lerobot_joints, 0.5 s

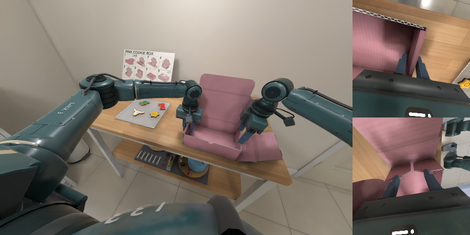R joints 80 33 -75 90 85 -92 -33, 506 -124 80, 1 14 -99, -100 4 -1, 63. L joints 89 25 -97 83 90 -83 55, 511 101 33, -1 0 -100, 5 100 0, 24. Torso joints 309. Base. Head 19 40. Camera 109 27 447, 73 24 -64, 32 -95 0
{"right_j1.pos": 79.6, "right_j2.pos": 33.3, "right_j3.pos": -75.0, "right_j4.pos": 89.7, "right_j5.pos": 85.3, "right_j6.pos": -92.2, "right_j7.pos": -32.9, "right_grip.pos": 58, "left_j1.pos": 89.0, "left_j2.pos": 25.2, "left_j3.pos": -96.6, "left_j4.pos": 83.4, "left_j5.pos": 90.1, "left_j6.pos": -83.3, "left_j7.pos": 55.4, "left_grip.pos": 22, "t1.pos": 309.5, "forward.pos": 0.0, "left.pos": 0.0, "turn_left.pos": 0.0, "pan.pos": 18.6, "tilt.pos": 40.1}

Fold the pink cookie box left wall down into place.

{"right_j1.pos": 79.2, "right_j2.pos": 33.0, "right_j3.pos": -75.3, "right_j4.pos": 89.0, "right_j5.pos": 85.2, "right_j6.pos": -92.0, "right_j7.pos": -33.2, "right_grip.pos": 58, "left_j1.pos": 95.3, "left_j2.pos": 23.0, "left_j3.pos": -95.6, "left_j4.pos": 82.5, "left_j5.pos": 91.3, "left_j6.pos": -93.5, "left_j7.pos": 56.4, "left_grip.pos": 22, "t1.pos": 309.3, "forward.pos": 0.0, "left.pos": 0.0, "turn_left.pos": 0.0, "pan.pos": 18.5, "tilt.pos": 40.1}
